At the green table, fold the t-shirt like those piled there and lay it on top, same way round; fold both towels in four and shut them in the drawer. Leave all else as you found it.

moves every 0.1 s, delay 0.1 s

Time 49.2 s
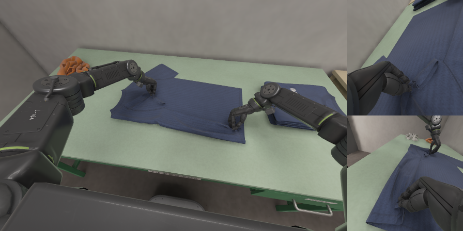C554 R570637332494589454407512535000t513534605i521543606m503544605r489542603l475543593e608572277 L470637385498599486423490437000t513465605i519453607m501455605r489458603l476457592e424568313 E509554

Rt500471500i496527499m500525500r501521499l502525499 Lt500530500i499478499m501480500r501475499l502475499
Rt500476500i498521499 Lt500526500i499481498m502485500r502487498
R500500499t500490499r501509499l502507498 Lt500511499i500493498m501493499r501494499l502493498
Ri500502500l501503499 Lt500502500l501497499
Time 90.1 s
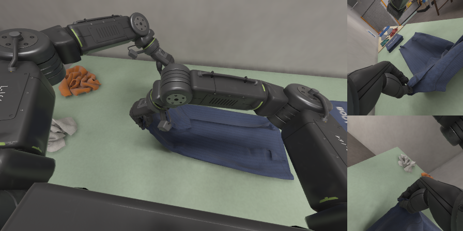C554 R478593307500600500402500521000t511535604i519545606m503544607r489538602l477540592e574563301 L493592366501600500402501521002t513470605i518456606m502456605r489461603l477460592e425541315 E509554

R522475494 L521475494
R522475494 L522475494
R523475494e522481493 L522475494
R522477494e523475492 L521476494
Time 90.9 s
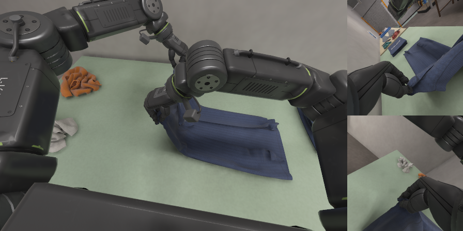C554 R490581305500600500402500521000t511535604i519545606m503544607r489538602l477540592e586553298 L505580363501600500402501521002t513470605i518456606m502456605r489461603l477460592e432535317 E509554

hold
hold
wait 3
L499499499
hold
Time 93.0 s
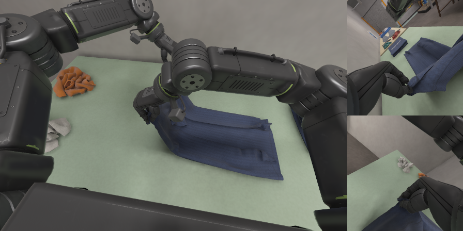C554 R483580305500600500402500521000t511535604i519545606m503544607r489538602l477540592e578552301 L497580363501600500402501521002t513470605i518456606m502456605r489461603l477460592e426535315 E509554

R479499499 L478499499e488500496 B503484500
R479499499 L479499498e488498495 B503485500
R479500499 L479499499 B502485500
R479500498 L480499499 B502485500
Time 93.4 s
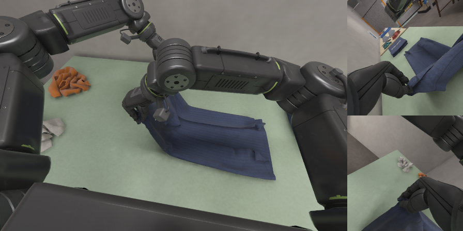C554 R476580305500600500402500521000t511535604i519545606m503544607r489538602l477540592e572551303 L490580363501600500402501521002t513470605i518456606m502456605r489461603l477460592e421536313 E509554

R481499498 L481498498 B502486500
R483499498 L483499498 B502488500
R485499499 L485500499 B502490500
R487500498 L487499499 B501491500
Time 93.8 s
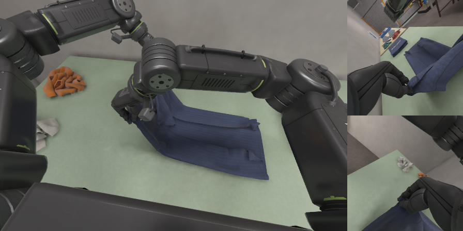C554 R470580305500600500402500521000t511535604i519545606m503544607r489538602l477540592e566550304 L484580363501600500402501521002t513470605i518456606m502456605r489461603l477460592e417535311 E509554

R489500499 L489499499 B501493500
R493499498 L492499498 B501495500
R495499498
hold
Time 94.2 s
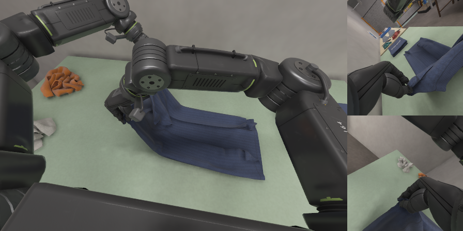C554 R466580305500600500402500521000t511535604i519545606m503544607r489538602l477540592e562550305 L480580363501600500402501521002t513470605i518456606m502456605r489461603l477460592e415536310 E509554

L499499499
hold
hold
hold
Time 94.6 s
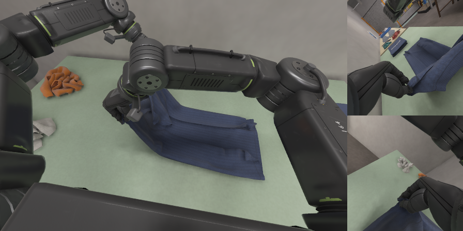C554 R465580304500600500402500521000t511535604i519545606m503544607r489538602l477540592e562550305 L479580363501600500402501521002t513470605i518456606m502456605r489461603l477460592e415536310 E509554

hold
B500499500
B500493500
B499482500
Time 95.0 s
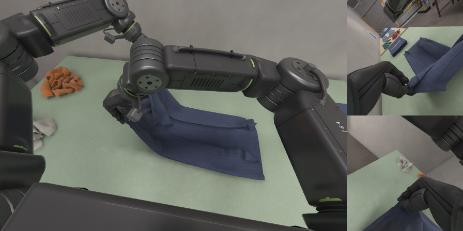C554 R465580305500600500402500521000t511535604i519545606m503544607r489538602l477540592e562550305 L479580363501600500402501521002t513470605i518456606m502456605r489461603l477460592e415536310 E509554

B498469500
B497457499
B496447499
B496441499
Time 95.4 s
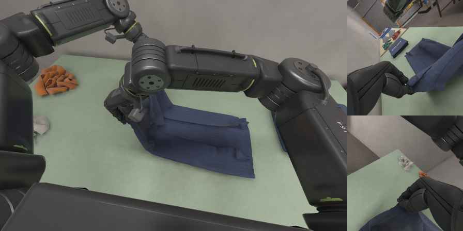C554 R466580304500600500402500521000t511535604i519545606m503544607r489538602l477540592e564550304 L480580363501600500402501521002t513470605i518456606m502456605r489461603l477460592e417536310 E509554

B496438499
B496437499
B496439499
B497444499
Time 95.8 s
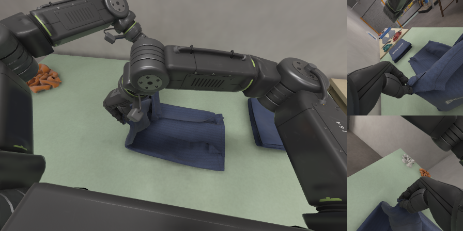C554 R465580304500600500402500521000t511535604i519545606m503544607r489538602l477540592e562550305 L479580363501600500402501521002t513470605i518456606m502456605r489461603l477460592e415536310 E509554

B497451498
B498461499
B498473499
B499486500
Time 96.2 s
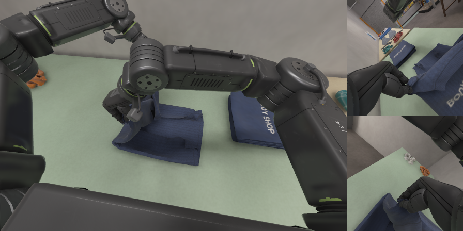C554 R465580305500600500402500521000t511535604i519545606m503544607r489538602l477540592e560550305 L479580363500600500402500521002t513470605i518456606m502456605r489461603l477460592e413536310 E509554

hold
hold
hold
hold
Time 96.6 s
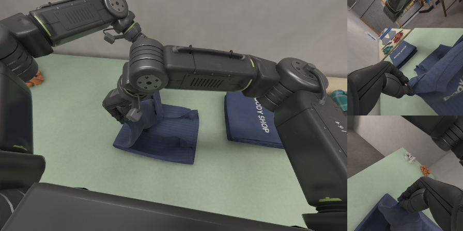C554 R465580305500600500402500521000t511535604i519545606m503544607r489538602l477540592e561550305 L479580363501600500402501521002t513470605i518456606m502456605r489461603l477460592e415536310 E509554

hold
hold
hold
hold
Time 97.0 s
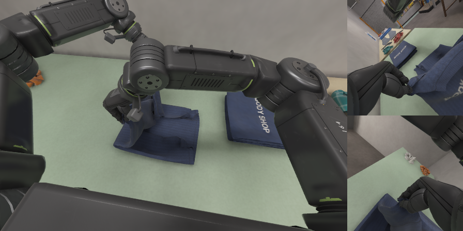C554 R465580305500600500402500521000t511535604i519545606m503544607r489538602l477540592e561550305 L479580363501600500402501521002t513470605i518456606m502456605r489461603l477460592e415536310 E509554

hold
hold
hold
hold
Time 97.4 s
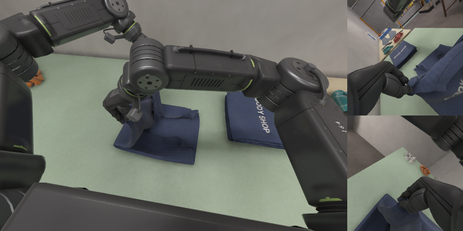C554 R465580305500600500402500521000t511535604i519545606m503544607r489538602l477540592e562550305 L479580363501600500402501521002t513470605i518456606m502456605r489461603l477460592e415536310 E509554

hold
hold
hold
hold
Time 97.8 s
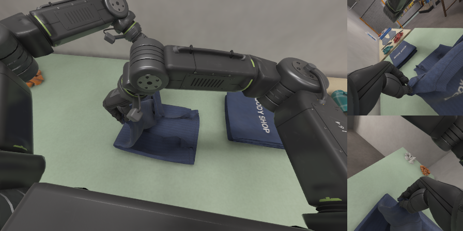C554 R465580305500600500402500521000t511535604i519545606m503544607r489538602l477540592e562550305 L479580363501600500402501521002t513470605i518456606m502456605r489461603l477460592e415536310 E509554

hold
hold
R508503497501500505500 L507503497501500505500
R516508495501500509500 L514507495502500509500
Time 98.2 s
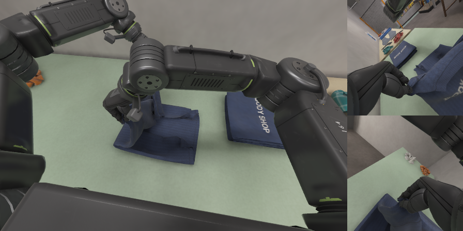C554 R465580305500600500402500521000t511535604i519545606m503544607r489538602l477540592e562550305 L479580363501600500402501521002t513470605i518456606m502456605r489461603l477460592e415536310 E509554

R522511493502500513500 L520511494502500513500
R525513493502500514500m502484491 L523513494502500514500
R525514492502500515500 L522514493503500515500
R524515492502500515500 L521514493503500515500
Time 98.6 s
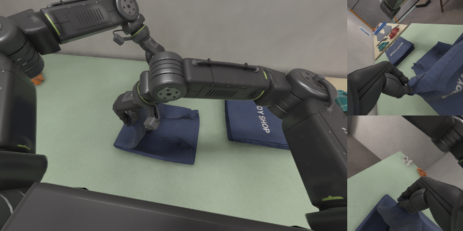C554 R470583303489599502403489521000t511535604i519545606m503544607r489538602l477540592e571557303 L484583362490599501403490521001t513470605i518456606m502456605r489461603l477460592e420534312 E509554

R523515492502499515500 L520515493503500515500
R523516492502499514500 L521515493503500515500
R523516493502500514500 L521516494503500515500e534493508
R523517492502500514500 L521516494503500515500m502510495e536493507
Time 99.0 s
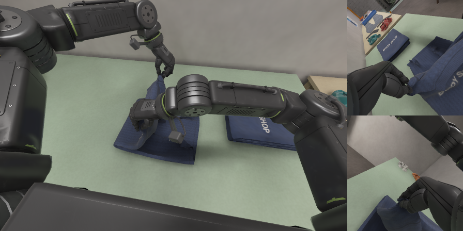C554 R477588302473596504406473520000t511535604i519545606m502544607r489538602l477540592e584567297 L489588361474596504406473520001t513470605i518456606m502456605r489461603l477460592e427532315 E509554

R523517493502500515500 L521517494502499516500
R522518493502500515500 L520517493502499515500
R522518493502500514500 L520517493502500514500m501511494
R521519493502500512500 L520518493503500512500
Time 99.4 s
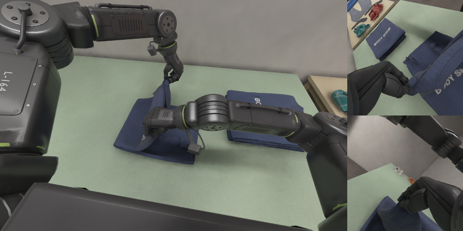C554 R483593300458590506412458519000t511535604i519545606m502544607r489538602l477540592e595576287 L495593359458590505412458519001t513470605i518456606m504456605r489461603l477460592e438530317 E509554

R521520493502500511500 L520519494502500511500
R521520493502500511500 L520520494502500511500
R521521493501500511500 L520521494502500511500
R520522492501499511500 L519521493502500511500
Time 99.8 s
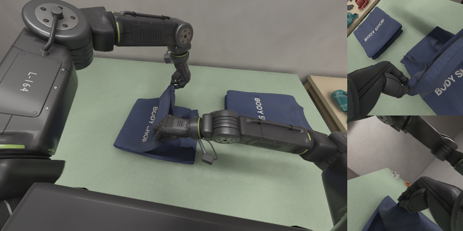C554 R489599298446584508418446518000t511535604i519545606m502544607r489538602l477540592e604581276 L501599358446584507418446518001t514470605i518456606m507456605r489461603l477460592e449532318 E509554

R518522493501499511500e520480488 L518521493502500511500
R517522494501500511500 L517521494502501510500
R517522496502501510500e509453514 L516521495502501510500
R517522498502502509500e504458516 L515522495502501510500i497524487
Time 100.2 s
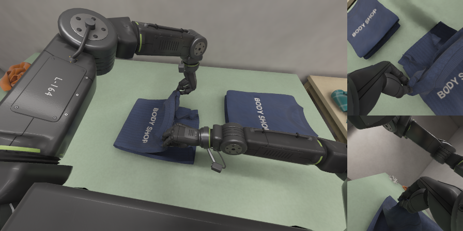C554 R495606296436577507425436516000t511535603i519545606m502544607r489538602l477540592e611576271 L507605356437577508425436517001t514470605i518457606m507456605r489461603l477460592e459536318 E509554

R516521496501501507500e501473511 L514522495e527523497
R514520494 L512521495e519526499
R512521494 L510521495501500502500e511527499
R510521495 L509521496e510528499
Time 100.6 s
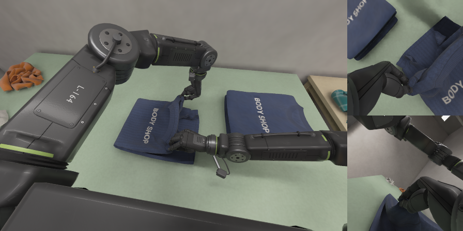C554 R500612296430571510431429517000t511535603i519545606m502544607r489538602l477540592e612566275 L511612355430571510431430517001t514470605i518457606m507456605r489461603l477460592e468542317 E509554

R509522496e499500502 L508521496e509528498
R509522496 L508521496e508527497
R508521497 L507521496e509525497
R507520497 L506521497e510523496
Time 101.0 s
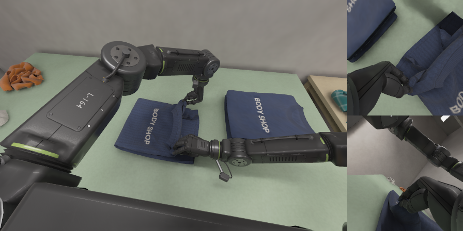C554 R504619295429570510432429517000t511535603i519545606m502544607r489538602l477540592e612566275 L514619354429570510432429516001t514470605i518457606m507456605r489461603l477460592e471550317 E509554

R505515497 L503515497
L501508498
hold
R499501499
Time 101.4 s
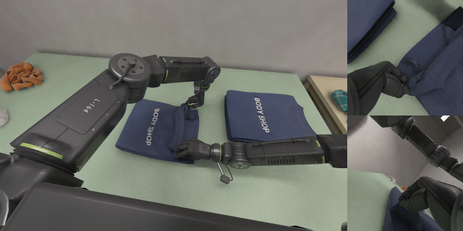C554 R506624294429570509432429517000t511535603i519545606m502544607r489538602l477540592e611567275 L516624354429570510432429516001t514470605i518457606m507456605r489461603l477460592e472555316 E509554

L499500499
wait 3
R498500499 L498499499
L497499500
hold
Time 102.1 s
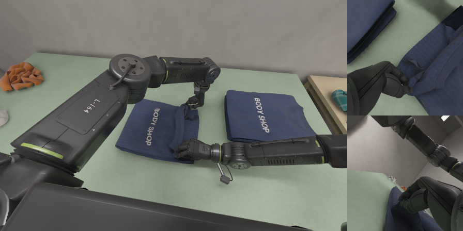C554 R506625294430570509431429517000t511535603i519545606m502544607r489538602l477540592e611568275 L516625354430570510432429516001t514470605i518457606m507456605r489461603l477460592e473555316 E509554

R498499500
hold
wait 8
R503501498500500499500 L503500498500500499500
R506501497 L506501497
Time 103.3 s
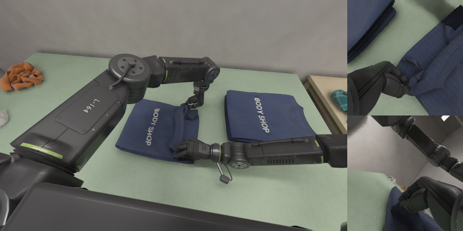C554 R505625294430570509431429517000t511535603i519545606m502544607r489538602l477540592e611568275 L516625354430570510432429516001t514470605i518457606m507456605r489461603l477460592e472555316 E509554

R509502496500500498500 L510502496499500498500
R511502496 L511502496
R511502496500500498500e507496492 L512502496500500498500
R511502496500500498500e507496492 L511502497500500498500
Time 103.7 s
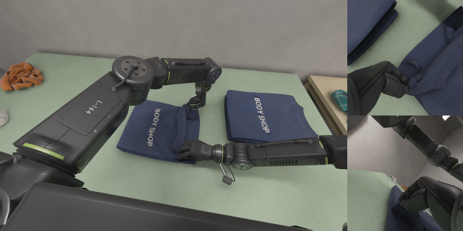C554 R508625294431571510430430517000t511535603i519545606m502544607r489538602l477540592e613566274 L518625353431571510431430517001t514470605i518457606m507456605r489461603l477460592e475557315 E509554

R511503496e507498491 L511502496500500498500
R511503497499500498500e507498491 L511502496500500498500
R511502497499500498500e507497491 L511502496500500498500
R511502497500500498500e506497492 L510502497500500498500
